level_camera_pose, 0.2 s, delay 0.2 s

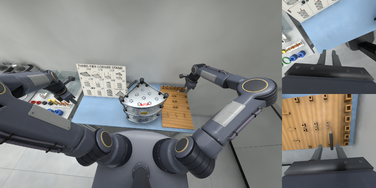R 382 652 478, 0 100 0, 8 0 100, 44. L -447 553 303, 0 100 0, 82 0 -57, 20. Base. Camera 784, 0 84 55, 100 0 0
R595663369500600500508500600044 L388638326500600500582500443020 B500500500

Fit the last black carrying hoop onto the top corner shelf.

R595670369
